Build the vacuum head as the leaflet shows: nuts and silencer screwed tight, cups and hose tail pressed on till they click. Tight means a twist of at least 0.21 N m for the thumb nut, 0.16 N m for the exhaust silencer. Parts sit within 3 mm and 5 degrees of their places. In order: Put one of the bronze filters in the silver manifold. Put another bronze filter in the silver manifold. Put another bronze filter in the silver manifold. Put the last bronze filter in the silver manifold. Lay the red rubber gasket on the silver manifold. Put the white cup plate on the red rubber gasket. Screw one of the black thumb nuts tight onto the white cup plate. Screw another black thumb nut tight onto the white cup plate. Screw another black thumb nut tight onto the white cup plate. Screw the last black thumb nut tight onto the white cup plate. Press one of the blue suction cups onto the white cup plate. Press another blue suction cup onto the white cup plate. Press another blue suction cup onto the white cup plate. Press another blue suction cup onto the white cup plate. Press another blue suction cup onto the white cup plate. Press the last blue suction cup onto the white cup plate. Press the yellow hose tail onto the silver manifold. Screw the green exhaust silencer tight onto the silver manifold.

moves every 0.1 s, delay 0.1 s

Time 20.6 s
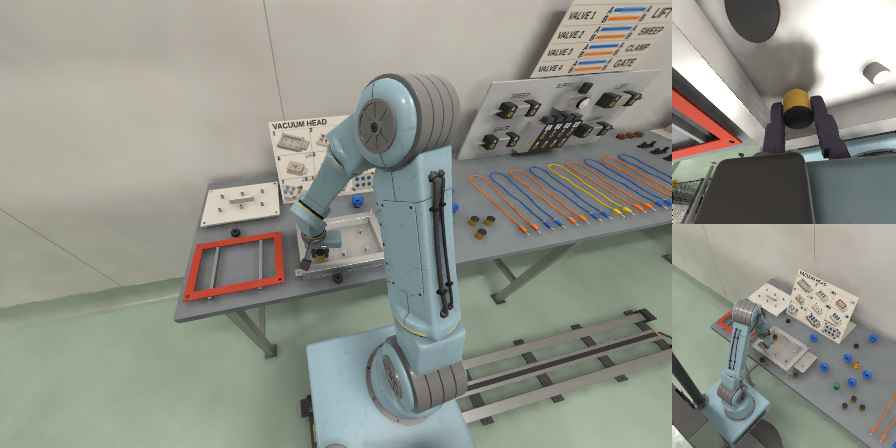C548 R487649346500600500600500505027e522531316

R500506500
R500503500
hold
hold
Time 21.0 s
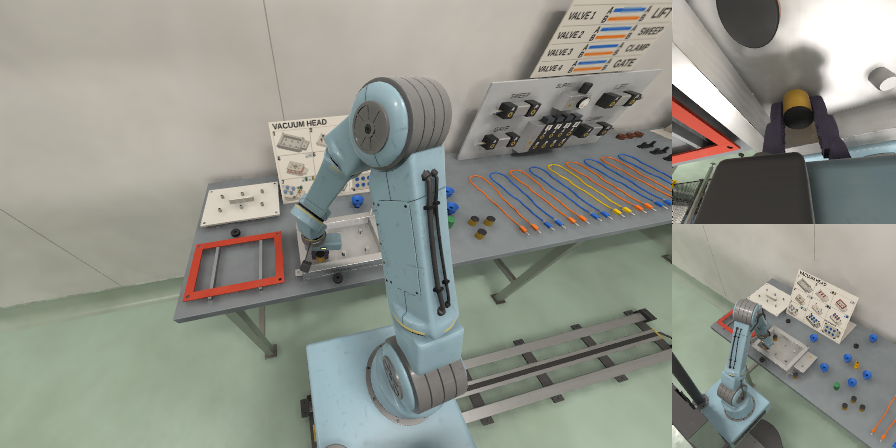C548 R487651346500600500600500505027e521532318

R500502500500500500515
R500502500500500500506
hold
hold
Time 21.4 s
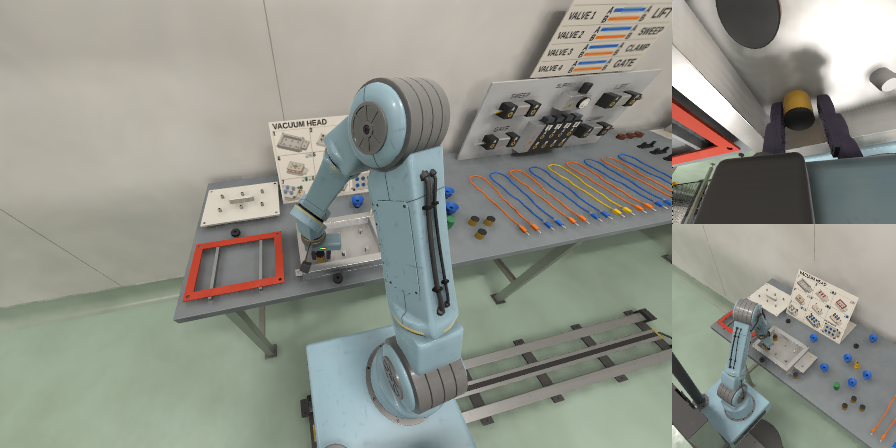C548 R486652346500600500600500505033e520532318

hold
R499499500
R498493500
R499484500
R506475500
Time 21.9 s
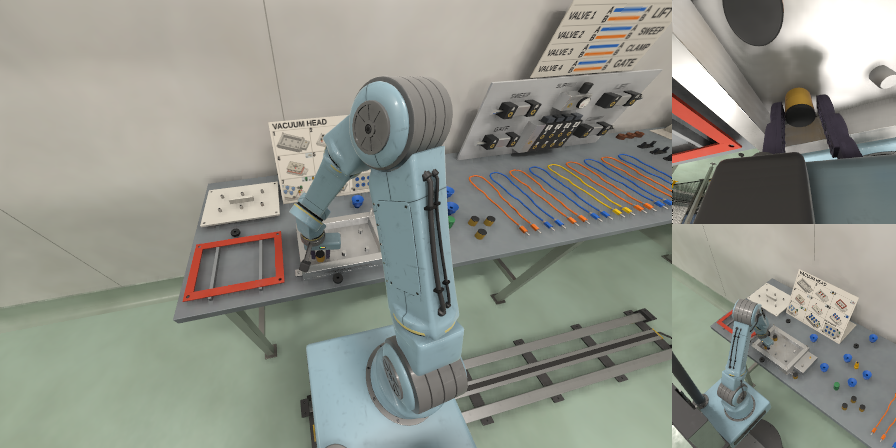C548 R486648346500600500600500505033e522530316

R517468501
R531469502499501500500
R542478503
R549488503500501500500
